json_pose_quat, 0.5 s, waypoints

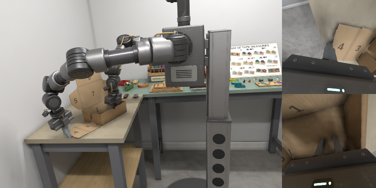R 503 8 896, 18 -7 -98, -33 -94 0, 27. L 627 307 894, -7 -20 -98, -32 -92 21, 0. Base. Camera -28 1085 1365, 28 -91 -30, -96 -27 -10
{"right": {"position": [0.503, 0.008, 0.896], "rotation": [0.017, 0.981, -0.165, 0.095], "gripper": 0.027}, "left": {"position": [0.627, 0.307, 0.894], "rotation": [0.106, 0.981, -0.163, -0.018], "gripper": 0.000}, "base": [0.000, 0.000, 0.000]}

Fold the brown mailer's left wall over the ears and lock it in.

{"right": {"position": [0.503, 0.007, 0.885], "rotation": [0.018, 0.982, -0.165, 0.093]}, "left": {"position": [0.629, 0.296, 0.917], "rotation": [0.414, 0.900, -0.132, -0.032], "gripper": 0.016}}
